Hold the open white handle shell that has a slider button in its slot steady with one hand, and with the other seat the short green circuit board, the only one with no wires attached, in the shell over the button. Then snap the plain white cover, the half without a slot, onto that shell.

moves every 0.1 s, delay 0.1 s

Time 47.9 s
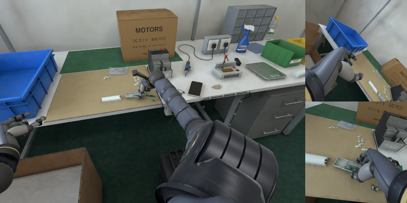C540 R483639432458591499497500600019t514522624i515568625m507545563r490543556l478542551e543610339 L402596345530518594595500470032t515485624i515421626m506456574r490460566l479461559e404597214

Rt500496500i500504500
Rt500491500i500509500m500499504r500499504l501498502
Rt500490500m500498507r500499503l501498503
Rt500491500i500507500m500498508r500498507l500498506
Rt500494500i500505500m500500506r500499504l500499505
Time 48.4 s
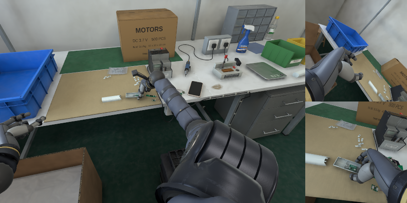C540 R482639432458591499497500600030t515515624i515577625m507544567r490542558l479540553e543610339 L402596345530518594595500470032t515485624i515421626m506456574r490460566l479461559e404597214

Rt501498500m500501504
R502495500t500502500m500501503r500500502
R503487500t500505500i500498500r500500504l501500502
R505478500t501513499i501488499m500500499r500500501l501500500
R507472500t500502500i500499500m500500501r500500502l501500501
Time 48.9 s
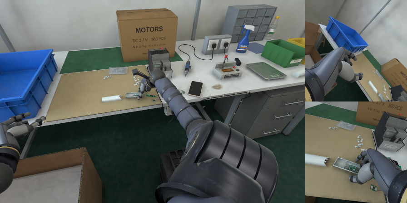C540 R483637432458591499497500600035t515512624i515581625m507544574r490540564l478539558e544609339 L402596345530519594595500470032t515485624i515421626m506456574r490460566l479461559e404597213

R506475500i500501500l500500501
R504483500m500500501
R502492500
hold
R500499500
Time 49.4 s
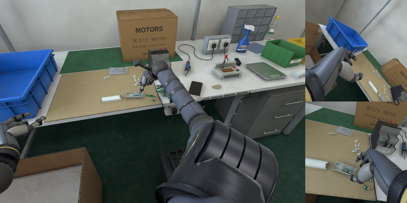C540 R486626432458591499498500600032t515514624i515579625m507544574r490540566l478539560e546606342 L402596345530518594595500470032t515485624i515421626m506456574r490460566l479461559e404597214

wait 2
Rt500498500i500503500m500500502
Rt500491501i502509501m499503517
Rt500485501i505520500m498516538
Rt500479499i507520500m499548547
Rt500483498i506518498m501559533
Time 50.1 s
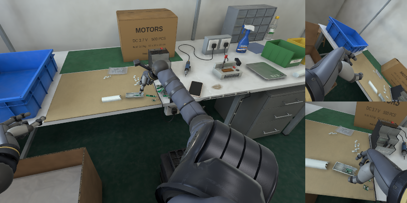C540 R486626432458591499497500600054t515503625i518593626m505550602r490540566l478539560e546606342 L402596345530518594595500470032t515485624i515421626m506456574r490460566l479461559e404597214

Rt500488498i504509498
Rm501523501
hold
Rt500501500i501498500m500499499
R493500498501499498500t500509501i500491500m500489499
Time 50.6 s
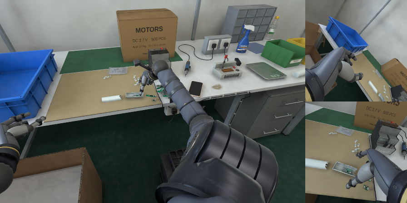C540 R486626432458591499497500600096t515488623i523603625m506606626r490540566l478539560e546606342 L402596345530518594595500470032t515485624i515421626m506456574r490460566l479461559e404597214

R483500497501498495500t500516501i500490500m500489500
R469501496501496491500t500515501i500492499m500487500
R457502494502494487500t500512500i500491499m500487500
R449504492502492484500t500511500i500489500m500488500
R446504492502492484500t500507500i500489500m500495500
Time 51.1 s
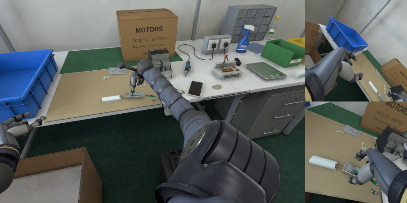C540 R471627430473596499490499599067t515506624i523589625m506587625r490540566l478539560e538604345 L402596345530519594595500470032t515485624i515421626m506456574r490460566l479461559e404597214

R449502492502492485500t500505500i500495500m500495500
R454502493502493486500i500499500m500498500
R465501494502495490500t500499500i500499500m500499500
R476500496501496493500t500503500i500497500m500498500
R488500498t500501500i500499500m500499500
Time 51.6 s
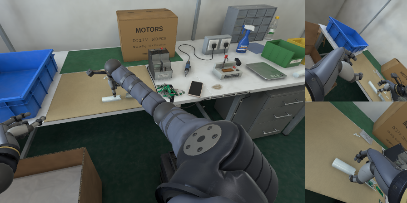C540 R449629426498600500477500597055t515512624i523581625m506582625r490540566l478539560e515598349 L402596345530518594595500470032t515485624i515421626m506456574r490460566l479461559e404597214

R496500499t500505500i500498500m500497500
R500501500501500500500t500499500i500501500m500499500
Rt500499500
R500500499500500500500
hold
R500500500
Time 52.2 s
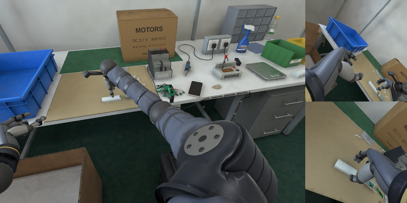C540 R446629426500600500476500597052t515513624i523580625m506580625r490540566l478539560e511597349 L402596345530518594595500470032t515485624i515421626m506456574r490460566l479461559e404597214

hold
hold
R497505500
R494511500
R494518500
R496522500
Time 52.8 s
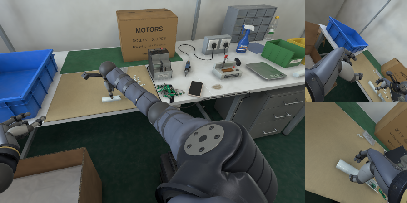C540 R444632426500600500476500597052t515513624i523580625m506580625r490540566l478539560e510597348 L402596345530518594595500470032t515485624i515421626m506456574r490460566l479461559e404597214

R498519500
R499512500
R500505500
hold
Rm500501500
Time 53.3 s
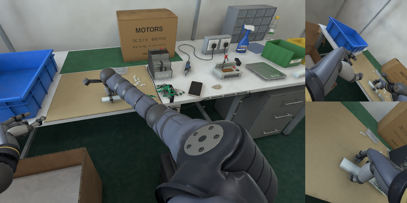C540 R444639426500600500476500597052t515513624i523580625m506580625r490540566l478539560e508599347 L402596345530518594595500470032t515485624i515421626m506456574r490460566l479461559e404597214

hold
Rt500504500i500496500m500496500
Rt500505500i500495500
hold
Rt500505500i500495500m500495500
Ri500495500
Rt500504500i500495500m500496500
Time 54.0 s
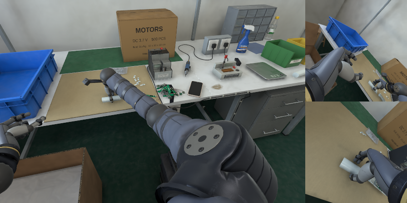C540 R444639426500600500476500597044t515516624i523576625m506575625r490540566l478539560e508599347 L402596345530518594595500470032t515485624i515421626m506456574r490460566l479461559e404597214

Rt500505500i500495500m500496500
Rt500505500i500495500m500496500
Rt500505500i500495500m500496500
R500502500t500506500i500495500m500496500
Rt500506500i500495500m500496500
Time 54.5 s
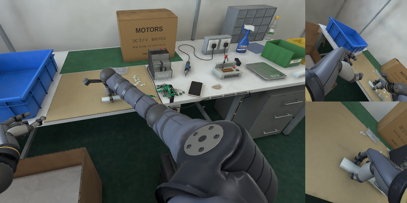C540 R444639426500600500476500597033t515520625i523568625m506569625r490540566l478539560e508599347 L402596345530518594595500470032t515485624i515421626m506456574r490460566l479461559e404597214

Rt500502499i500499500m500496500
Rt501507498i500498499m500499499
Rt501514497i499494498m500496498r500500498l501500498
Rt502522495i499491497m500493497r500500497l501500497
Rt502523494i499490497m500491497
Rt502522495r500500497l501500497
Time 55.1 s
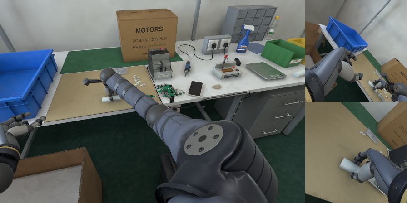C540 R444639426500600500476500597029t515523624i524566625m506566625r490540564l479539558e508599347 L402596345530518594595500470032t515485624i515421626m506456574r490460566l479461559e404597214

Ri499490497r500500497
Rl501500498
Rr500500497l500500498
hold
R500500500r500501497l500500498
R500495500
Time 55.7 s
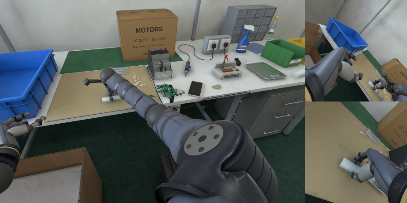C540 R444639426500600500476500597028t515523624i524566625m506566625r490540559l479539554e508599347 L402596345530518594595500470032t515485624i515421626m506456574r490460566l479461559e404597214

R501487501
R506474502i498489497r500501498l500501499
R513467503500502500500
R526473506500504500500
R538484509500506500500r499501499l500501499
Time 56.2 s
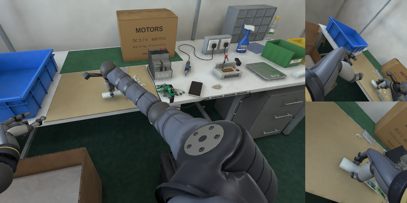C540 R447630427500600500477500597028t515523625i524566625m506566625r490542557l479540552e510597349 L402596345530518594595500470032t515485624i515421626m506456574r490460566l479461559e404597214

R545493511500507500500 L500500500
R545496511500507500500
R540498509499506500500
R533499507499505500500
R523500505500504500500
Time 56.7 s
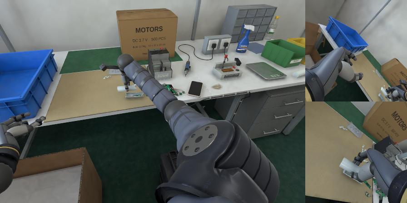C540 R468625432499600500489500599028t515523625i524566625m506566625r490542556l478541551e525597351 L401596345530518594595500470032t515485624i515421626m506456574r490460566l479461559e403597213

R515500503
R507499502500501499500
hold
hold
hold
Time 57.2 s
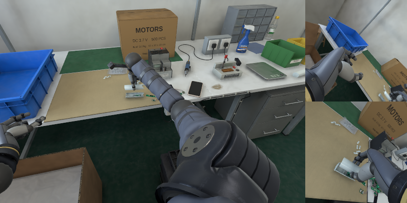C540 R476625434500600500493500600028t515523625i524566625m506566625r490542556l478541551e529597351 L401596345530518594595500470032t515485624i515421626m506456574r490460566l479461559e404597213

hold
hold
hold
R500505498
R501511496
R501518496
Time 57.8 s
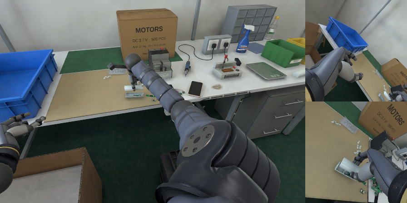C540 R476626433500600500493500600028t515523625i524566625m506566625r490542556l478541551e530597351 L402596345530518594595500470032t515485624i515421626m506456574r490460566l479461559e404597214

R500521497
R500518498
R500511499
R500507500
R500505500
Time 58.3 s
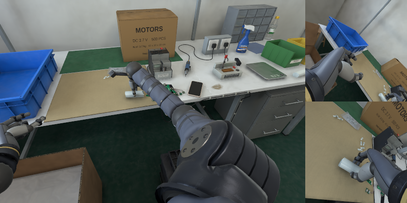C540 R476635432500600500493500600028t515523625i524566625m506566625r490542556l478541551e531601348 L402596345530519594595500470032t515485624i515421626m506456574r490460566l479461559e404597213

R500506500
R500509500
R500511500e502501500
R500513500e502501499
R500514500
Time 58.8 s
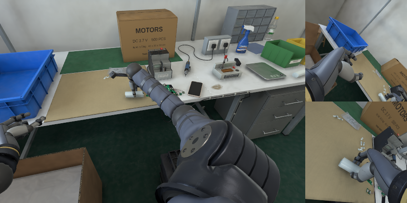C540 R476635433500600501493499600028t515523625i524566625m506566625r490542556l478541551e531601349 L401596345530518594595500470032t515485624i515421626m506456574r490460566l479461559e403597214

R500515499
hold
hold
R500511500
R500507499
R500503499
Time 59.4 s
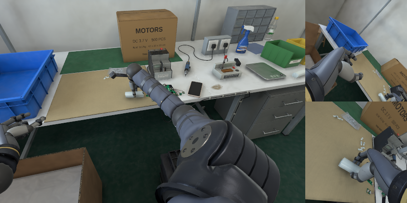C540 R476635433500600501493499600028t515523625i524566625m506566625r490542556l478541551e531601349 L401596345530518594595500470032t515485624i515421626m506456574r490460566l479461559e404597214

R500501500t501516496i499492498m500494498l500501500
R500501500t500505499i500497499m500498499
R500501499t500499500i500501500m500501500l500499500
Rt500498500i500502500m500502500l500499500
Rt500497500i500503500m500503500
